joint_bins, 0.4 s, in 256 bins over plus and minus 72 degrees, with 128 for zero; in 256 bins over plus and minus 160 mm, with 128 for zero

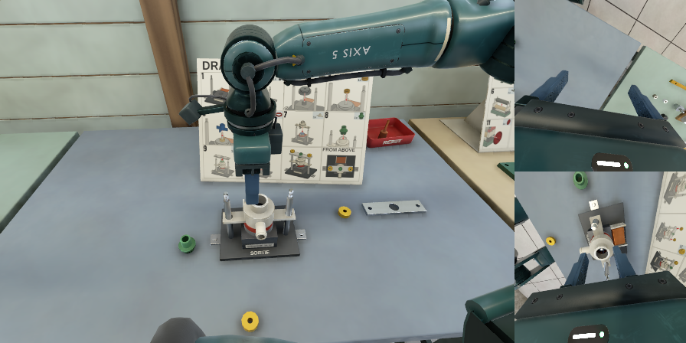R joints 112 32 -104 109 -73 82 -5, 407 -96 958, 0 1 -100, 98 -20 0, 45. L joints 105 71 -86 108 101 -106 39, 401 347 1015, 0 0 -100, 0 100 0, 110. Torso joints 329. Base. Head -16 42. Camera 110 -23 1264, 72 -20 -67, -27 -96 0

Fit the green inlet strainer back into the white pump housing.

125 104 130 112 129 125 135 74 128 128 128 128 128 128 128 255 129 128 128 128 128 128
